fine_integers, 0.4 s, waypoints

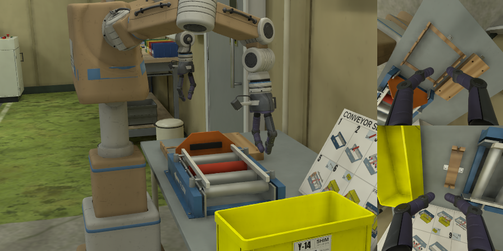R 343 -523 222, 1 -16 -99, -8 98 -16, 18, tips 0 -18 146, 0 16 146. L 331 239 228, 0 -1 -100, 77 64 -1, 24, tips 0 21 146, 0 -20 147. Base. Camera -177 -1708 613, 25 94 -24, 96 -26 -3
34300,-52270,22244,-1263,31259,-2547,1792,0,-1844,14551,0,1608,14563,33136,23876,22760,13350,28423,-181,2389,0,2052,14604,0,-1997,14697,0,0,0

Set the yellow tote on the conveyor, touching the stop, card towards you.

32335,-62663,17759,-1245,31055,-4098,2391,0,-2070,14614,0,2038,14679,33662,27137,23538,13354,28430,-38,2410,0,2051,14609,0,-1986,14702,1,14,5
